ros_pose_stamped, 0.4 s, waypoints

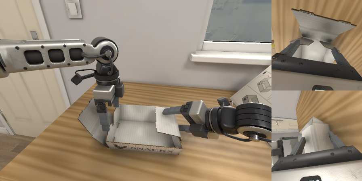R 470 -116 843, 60 59 -55, -5 -65 -76, 79. L 465 96 866, 0 0 -100, 100 -8 0, 110. Base. Camera 130 3 1143, 88 3 -48, 4 -100 0
right_pose: {position: {x: 0.4698, y: -0.1163, z: 0.8426}, orientation: {x: -0.866, y: 0.153, z: -0.275, w: 0.388}}
right_gripper: {position: 0.0794}
left_pose: {position: {x: 0.4647, y: 0.0961, z: 0.8659}, orientation: {x: 0.736, y: 0.677, z: -0.001, w: 0.001}}
left_gripper: {position: 0.1097}
base: {forward: 0.0000, left: 0.0000, turn_left: 0.000}

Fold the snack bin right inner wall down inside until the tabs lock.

right_pose: {position: {x: 0.4704, y: -0.1181, z: 0.8468}, orientation: {x: -0.855, y: 0.159, z: -0.273, w: 0.410}}
left_pose: {position: {x: 0.4647, y: 0.0962, z: 0.8581}, orientation: {x: 0.736, y: 0.677, z: 0.000, w: 0.001}}
left_gripper: {position: 0.1100}
base: {forward: 0.0003, left: 0.0000, turn_left: 0.000}
